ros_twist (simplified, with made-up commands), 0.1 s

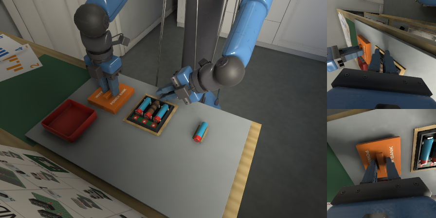R 469 -136 48, -1 0 -100, 9 100 0, 28. L 413 21 37, 4 -79 -61, 14 61 -78, 14. Base. Camera 850 211 501, -61 -26 -75, -39 92 0

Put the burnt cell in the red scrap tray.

right_twist: {linear: {x: 0.001, y: 0.015, z: 0.056}, angular: {x: 0.00, y: 0.00, z: 0.00}}
right_gripper: {position: 0.028}
left_twist: {linear: {x: 0.013, y: -0.003, z: 0.000}, angular: {x: 0.00, y: 0.00, z: 0.00}}
left_gripper: {position: 0.014}
cmd_vel: {linear: {x: 0.000, y: 0.000}, angular: {z: 0.00}}
